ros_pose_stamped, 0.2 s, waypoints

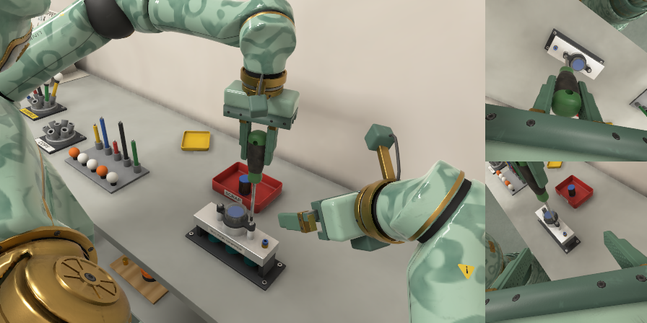R 431 -260 269, 25 71 -66, 94 -33 0, 110. L 445 -105 282, 1 0 -100, -47 88 0, 32. Base. Camera 80 -455 614, 57 60 -57, 75 -66 5
right_pose: {position: {x: 0.4309, y: -0.2599, z: 0.2691}, orientation: {x: -0.744, y: -0.526, z: -0.336, w: 0.238}}
right_gripper: {position: 0.1098}
left_pose: {position: {x: 0.4452, y: -0.1051, z: 0.2817}, orientation: {x: -0.245, y: 0.970, z: 0.000, w: 0.004}}
left_gripper: {position: 0.0315}
base: {forward: 0.0000, left: 0.0000, turn_left: 0.000}

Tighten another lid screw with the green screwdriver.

right_pose: {position: {x: 0.4312, y: -0.2599, z: 0.2689}, orientation: {x: -0.744, y: -0.526, z: -0.336, w: 0.239}}
right_gripper: {position: 0.1100}
left_pose: {position: {x: 0.4446, y: -0.1042, z: 0.2817}, orientation: {x: -0.466, y: 0.885, z: 0.001, w: 0.001}}
left_gripper: {position: 0.0216}
